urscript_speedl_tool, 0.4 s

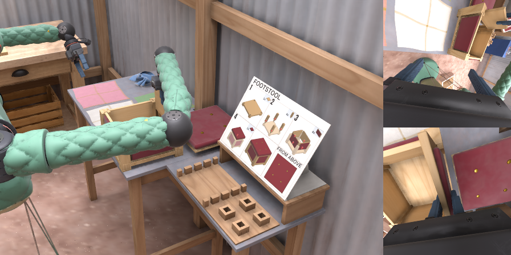R -107 897 1652, 0 100 0, 89 0 45, 21. L -503 852 1862, 43 76 -49, 37 -64 -67, 110. Base. Camera 1103, 0 53 85, 100 -1 0

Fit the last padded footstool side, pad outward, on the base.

speedl(in_tool([0.000, -0.001, 0.025, 0.00, 0.00, 0.00]), a=5) # right
rq_move(255) # right
speedl(in_tool([0.000, 0.000, 0.000, 0.00, 0.00, 0.00]), a=5) # left
rq_move(0) # left
set_base([0.000, 0.000, 0.000])
